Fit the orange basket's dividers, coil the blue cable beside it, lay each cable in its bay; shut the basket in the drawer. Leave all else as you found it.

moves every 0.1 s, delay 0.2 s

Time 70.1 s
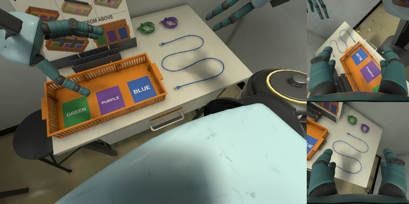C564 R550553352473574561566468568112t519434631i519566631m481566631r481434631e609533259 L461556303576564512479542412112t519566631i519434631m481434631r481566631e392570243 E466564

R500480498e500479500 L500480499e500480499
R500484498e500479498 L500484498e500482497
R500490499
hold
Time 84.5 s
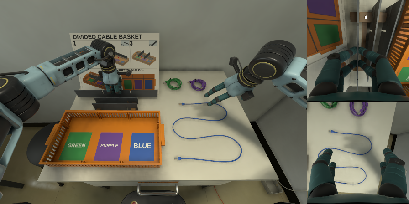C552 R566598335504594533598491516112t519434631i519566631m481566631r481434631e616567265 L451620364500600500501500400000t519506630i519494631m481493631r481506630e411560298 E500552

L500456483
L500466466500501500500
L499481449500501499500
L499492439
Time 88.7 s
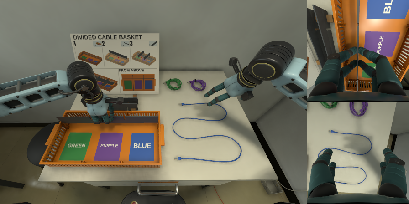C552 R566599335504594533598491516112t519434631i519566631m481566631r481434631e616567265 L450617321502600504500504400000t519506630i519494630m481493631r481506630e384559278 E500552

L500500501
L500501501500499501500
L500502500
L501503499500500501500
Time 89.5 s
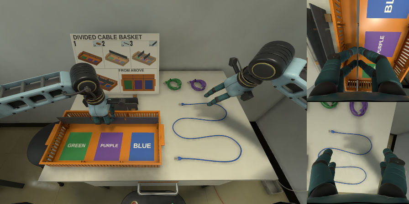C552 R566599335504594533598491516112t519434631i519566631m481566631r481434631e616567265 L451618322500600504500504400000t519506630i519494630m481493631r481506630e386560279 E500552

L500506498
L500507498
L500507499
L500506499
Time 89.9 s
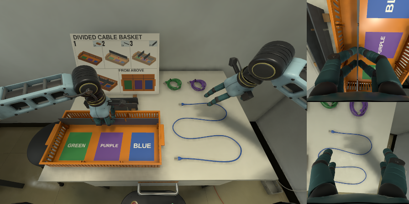C552 R566599335504594533598491516112t519434631i519566631m481566631r481434631e616567265 L451621321500600504500504400000t519506630i519494630m481494630r481506630e386561279 E500552

L500506499
L500506499
L500506499
L500506499
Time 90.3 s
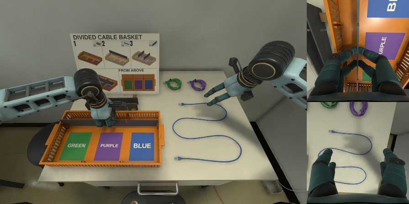C552 R566599335504594533598491516112t519434631i519566631m481566631r481434631e616567265 L451623321500600504500504400000t519506630i519494630m481494630r481506630e386562279 E500552

L500506499
L500506499
L500506499
L500506499
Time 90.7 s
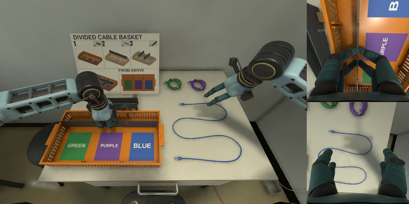C552 R566599335504594533598491516112t519434631i519566631m481566631r481434631e616567265 L451625321500600504500504400000t519506630i519494630m481494630r481506630e386563279 E500552

L500506499
L500506499
L500505499
L500504499
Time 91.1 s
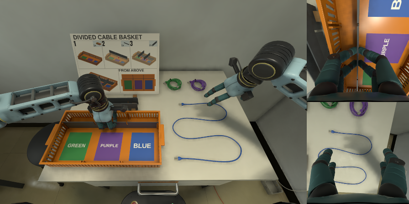C552 R566599335504594533598491516112t519434631i519566631m481566631r481434631e617567265 L451628321500600504500504400000t519506630i519494630m481494630r481506630e386563279 E500552

hold
Lt500479488
hold
hold
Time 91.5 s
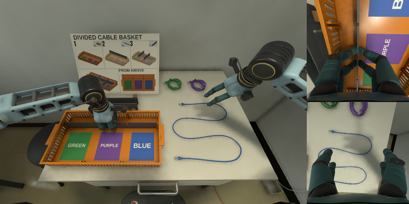C552 R566599335504594533598491516112t519434631i519566631m481566631r481434631e616568265 L451628322500600504500504400000t519506630i519494630m481494630r481506630e386564280 E500552

L500500500
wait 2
L500500499
hold
L500499499
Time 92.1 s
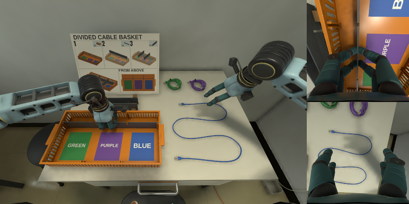C552 R566599335504594533598491516112t519434631i519566631m481566631r481434631e616567265 L451628322500600504500504400000t519506630i519494630m481494630r481506630e386564279 E500552

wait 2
Li500534472m500534472
L500500499t500486493i500524484m500525484r500477485
Lt500497498i500506497m500506497r500495497
Lt500503500i500498500m500497500r500503500
Lt500504500i500496500m500496500r500504500
Lt500507500i500493500m500493500r500507500
Lt500508500i500492500m500492500r500508500
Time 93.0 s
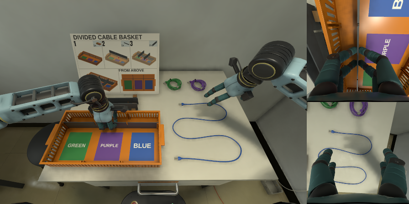C552 R566599335504594533598491516112t519434631i519566631m481566631r481434631e616567265 L451628322500600504500504400002t519509630i519491631m481491631r481509630e386563279 E500552

Lt500505501m500495501r500506501
Li500497501
L500499499
L499497499
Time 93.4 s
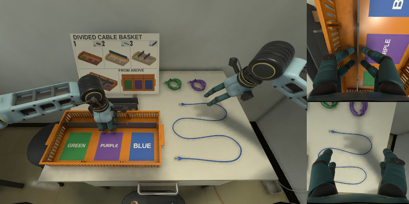C552 R566599335504594533598491516112t519434631i519566631m481566631r481434631e616567265 L451628322500600504500504400016t519516631i519484631m481484631r481516631e386564279 E500552

L499493498
L499488498
L500480501
L500467508
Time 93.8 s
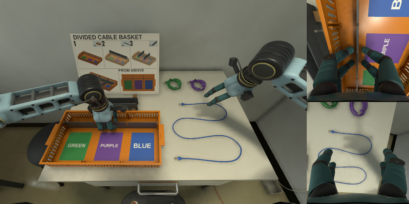C552 R566599335504594533598491516112t519434631i519566631m481566631r481434631e616567265 L451626321500600504500504400016t519516631i519484632m481484631r481516631e386563279 E500552

L500460519499500500500
L499467536498500501500
L500481550497500501500
L500495557497500500500
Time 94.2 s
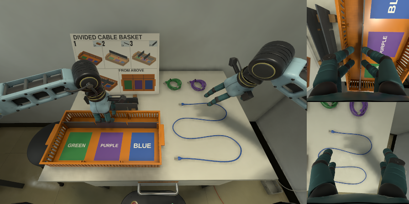C552 R566599335504594533598491516112t519434631i519566631m481566631r481434631e616567265 L451614328500600503500503400016t519516631i519484632m481484631r481516631e388559282 E500552

L500504551498500500500
L499512532
L499516514
L499512503
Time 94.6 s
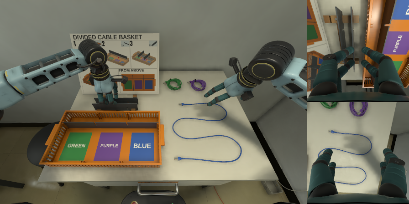C552 R566599335504594533598491516112t519434631i519566631m481566631r481434631e616567264 L451615346500600499500499400016t519516631i519484632m481484631r481516631e398559290 E500552

L499506500501500500500
hold
hold
hold
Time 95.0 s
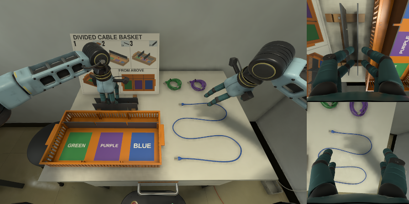C552 R566599335504594533598491516112t519434631i519566631m481566631r481434631e616567265 L451618347500600499500499400016t519516631i519484632m481484631r481516631e398560291 E500552

L500505499
L500511499
L500516499
L500517499501499500500
L500517499
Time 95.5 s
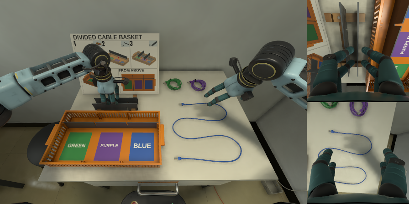C552 R566599335504594533598491516112t519434631i519566631m481566631r481434631e616567265 L451620347500600500500500400016t519516631i519484632m481484631r481516631e399562291 E500552

L500515499
L499510499
hold
L500501499
